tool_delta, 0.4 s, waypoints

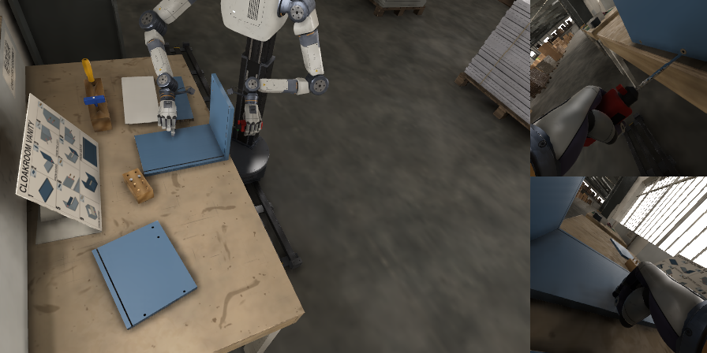R -236 1013 1030, 8 88 -46, 15 -47 -87, 0, tips 21 44 80, 17 51 125, 6 44 74, -10 40 66, -22 39 60. L 86 1076 1159, -6 99 -15, -26 13 96, 2, tips 14 -36 121, 21 -59 123, 4 -47 121, -13 -54 122, -27 -60 109. Base. Camera 1888, 13 76 63, 99 -16 0

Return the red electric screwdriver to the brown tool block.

R500488522504500500500t500501501i501492497m500500500r500500500l500500500 L503497502499500500498t501475490i499512496m500500500r500500500l501500500 B500500500
